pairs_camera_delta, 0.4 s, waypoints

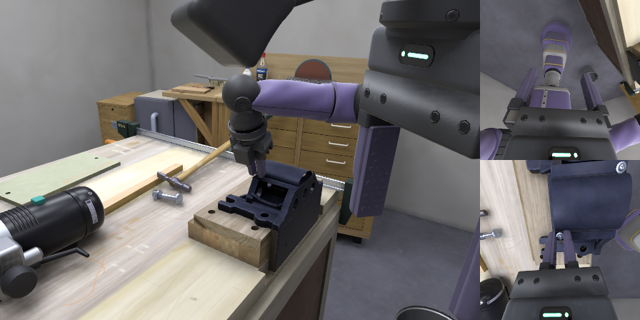R 34 20 674, 18 72 67, 87 21 -45, 10. L 84 35 164, -3 93 38, -21 -37 90, 68. Camera 1313, 3 -93 -38

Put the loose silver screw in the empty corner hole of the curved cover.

R: position x=+0 y=+1 z=+0 rotation rx=-0.3 ry=+3.9 rz=+1.4 grip=+15 | L: position x=+0 y=+0 z=+0 rotation rx=+0.0 ry=+0.0 rz=+0.1
